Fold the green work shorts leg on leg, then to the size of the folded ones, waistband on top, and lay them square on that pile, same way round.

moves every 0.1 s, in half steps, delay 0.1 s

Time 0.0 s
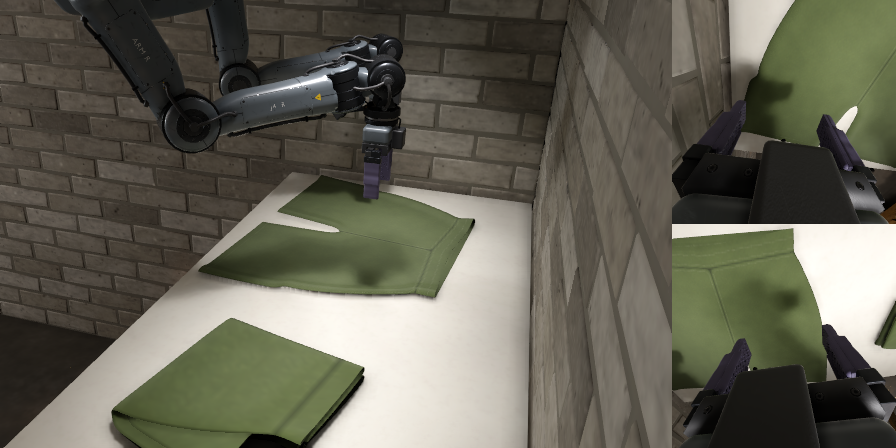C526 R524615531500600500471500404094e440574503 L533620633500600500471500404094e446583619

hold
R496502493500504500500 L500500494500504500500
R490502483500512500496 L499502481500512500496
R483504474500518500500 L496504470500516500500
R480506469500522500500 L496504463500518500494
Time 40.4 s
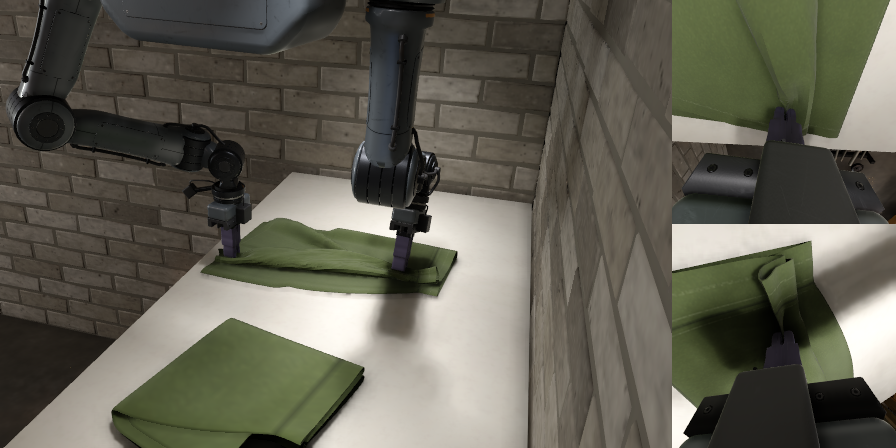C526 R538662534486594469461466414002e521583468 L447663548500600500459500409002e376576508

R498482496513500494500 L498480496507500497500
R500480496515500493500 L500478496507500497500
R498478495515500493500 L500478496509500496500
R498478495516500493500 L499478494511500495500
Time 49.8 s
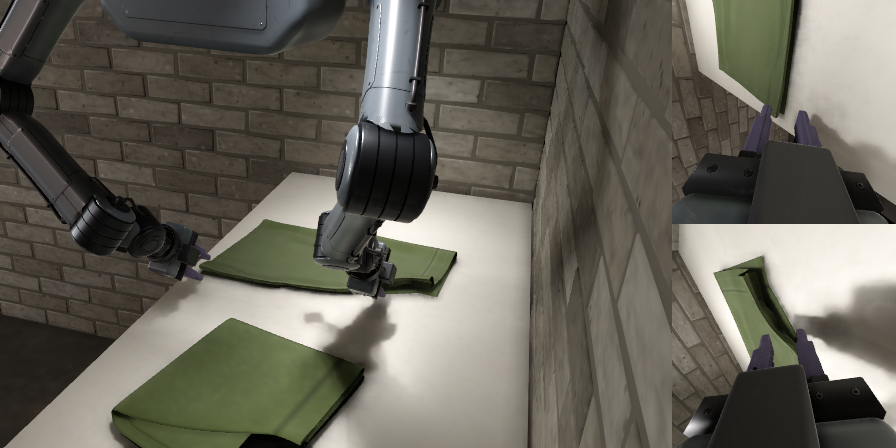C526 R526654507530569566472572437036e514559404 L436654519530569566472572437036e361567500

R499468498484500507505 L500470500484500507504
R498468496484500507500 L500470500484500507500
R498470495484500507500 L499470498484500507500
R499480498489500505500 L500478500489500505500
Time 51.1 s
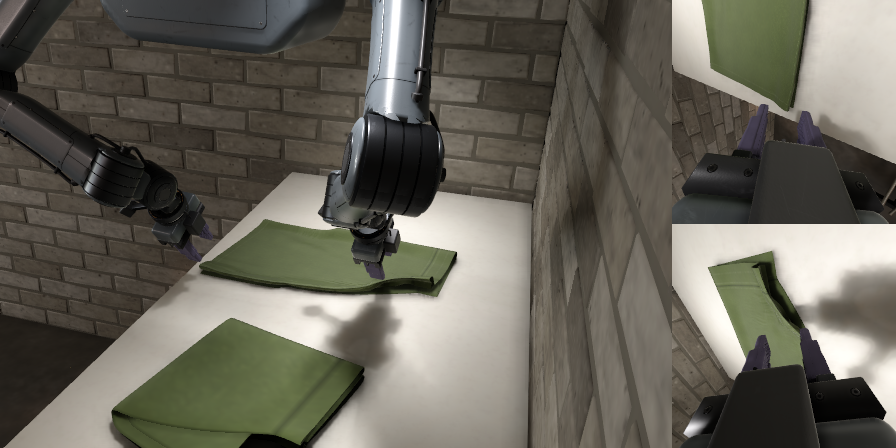C526 R526645509522582553472558423040e515556401 L437645522523582552466557425040e354561503

R494490531490480498500 L514490535493500503500
R497488532490478498508 L517488536493500503503
R496488535491476495500 L516488541491500504500
R497488537489474496500 L517488543491500504500
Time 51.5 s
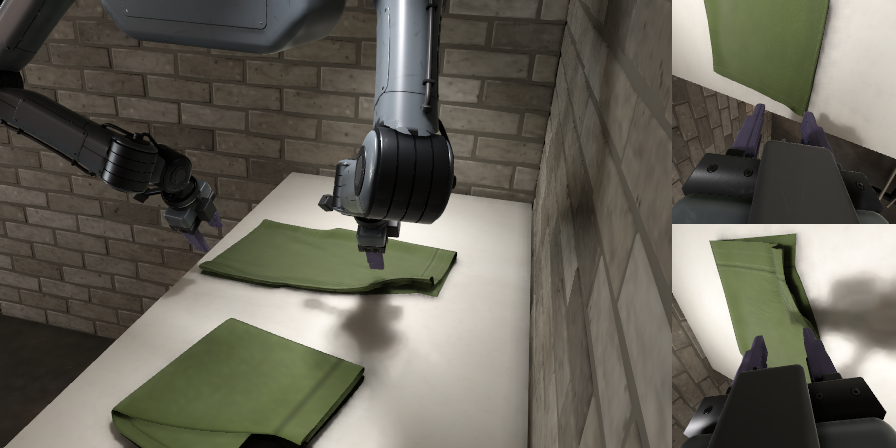C526 R525642516516585551486553416048e519560405 L440643530521586547465552422048e355562506

R496488539489472496500 L518488545491500504500
R497486541489472494505 L522486547489500505505
R495486542489472494500 L521486550489500505500
R494486545488470497503 L521486550489500505503
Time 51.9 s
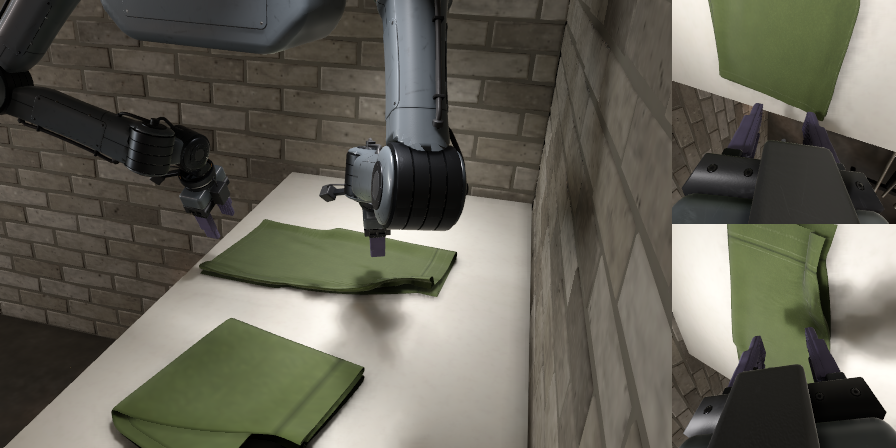C526 R524639526508589545509545411053e525567414 L445639542517590540463543418053e357564514

R496486544487468495500 L522486549489500505500
R497484546487468495503 L526484552488500503504
R494484545487468495500 L524484553488500503500
R494484545487468495504 L522484554489502505503
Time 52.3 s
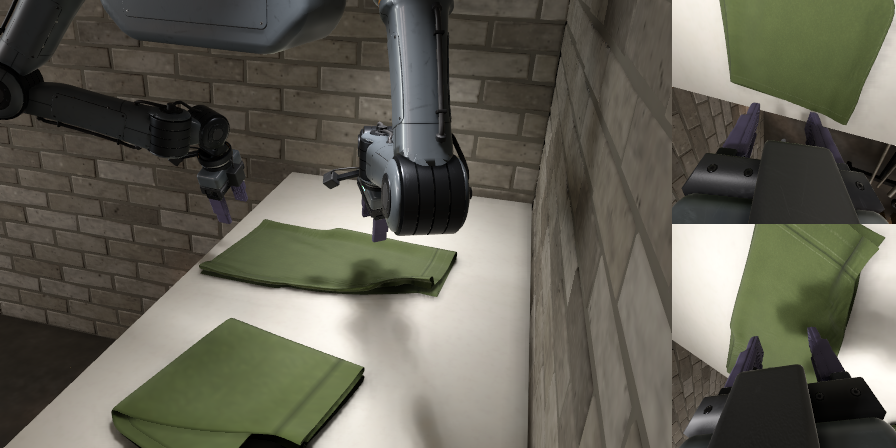C526 R523636536502593537532535412059e528574425 L450636553514594532462535414060e359566518

R497484546487468495500 L523482551489502505500
R497484546487468495503 L521484552489500505503
R496484544487468495500 L521486552487500506500
R496486544487468495500 L521484552487500506503
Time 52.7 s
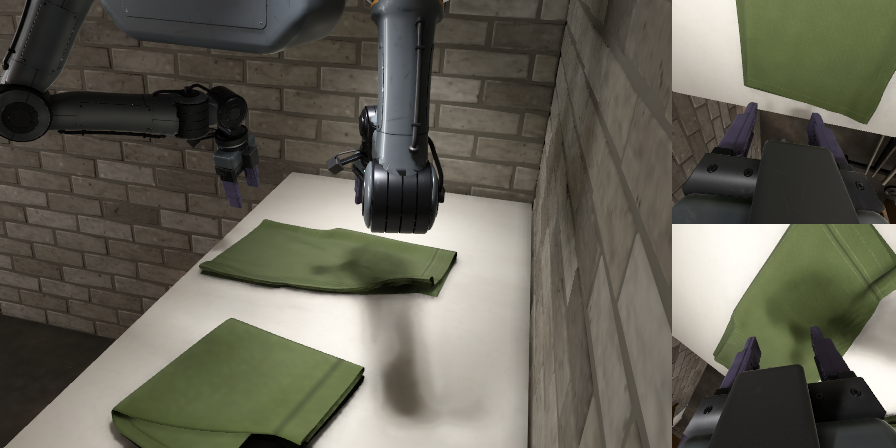C526 R522633544498596529552526418066e522579436 L455633563511596524460527412066e368572507

R496484544487470495500 L521484552489500505500
R496484544489470494505 L520484553491500504500
R498484543489470494500 L521484552491500504500
R499486540489472494503 L522486547489500505505
